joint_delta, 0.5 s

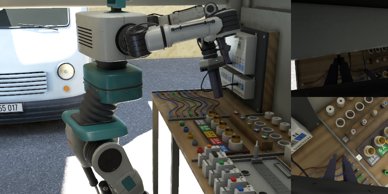R joints 103 26 -112 100 -91 86 -38, 471 -166 87, 10 -27 -96, -94 -35 0, 18. L joints 89 3 -68 49 83 -85 26, 624 -30 199, 15 -34 -93, -33 -90 28, 10. Torso joints 337. Base. Camera -511 -1348 540, 44 85 -29, 88 -47 -1

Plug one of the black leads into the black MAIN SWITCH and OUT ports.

R498499500495500499495500 L507469503433494514466490
